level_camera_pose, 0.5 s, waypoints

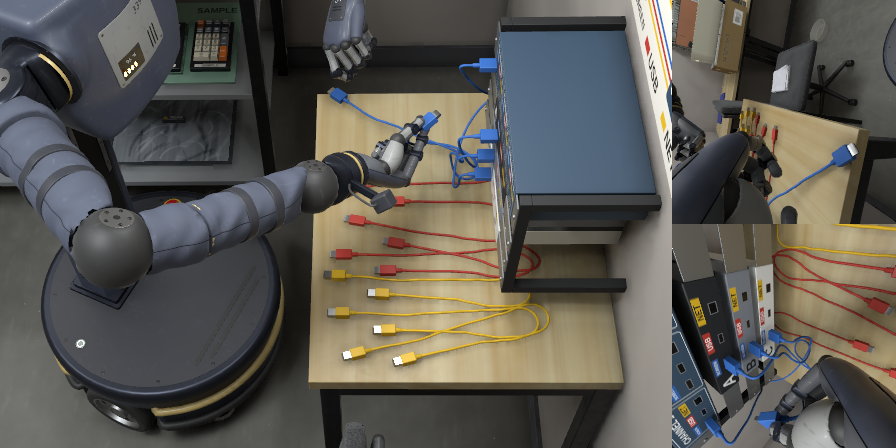R 93 1191 950, 56 -18 81, 35 94 -4, 0, tips 14 37 124, 16 56 126, 7 45 63, -10 43 56, -22 42 51. L 11 1311 1181, 48 86 -20, 47 -6 88, 19, tips 17 -23 106, 17 -71 107, 6 -43 74, -10 -40 66, -22 -39 60. Camera 1394, -2 84 55, 100 3 0
R523798488556482581535594496000t500500500i500500500m500500500r500500500l500500500 L503828545548586480547494588019t500500500i500500500m500500500r500500500l500500500

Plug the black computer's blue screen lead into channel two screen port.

R530790486579488560513599503000t505534482i508464480 L504829550547587482538499593019r500500499l500499500
